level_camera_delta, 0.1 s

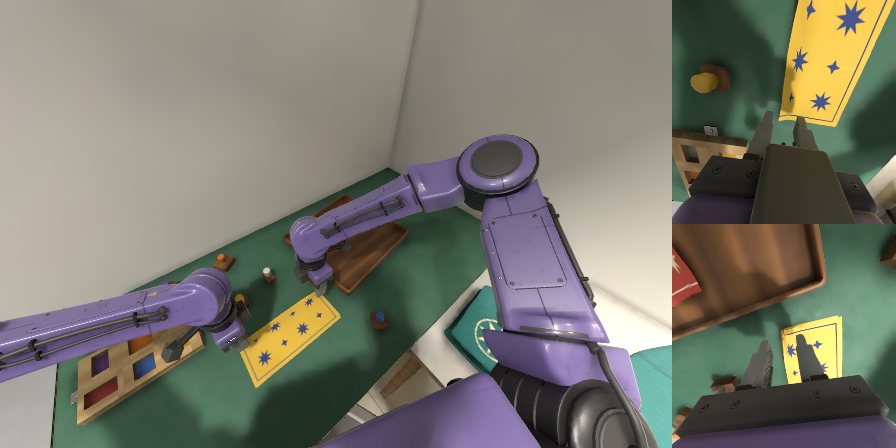R -55 566 311, 0 100 0, 62 0 -79, 34. L -228 566 177, 0 100 -1, 61 -1 -79, 31. Base. Camera 617, 0 72 70, 100 0 0

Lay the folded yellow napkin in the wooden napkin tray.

R501521501500500500498 L495521497501500500498 B500500500
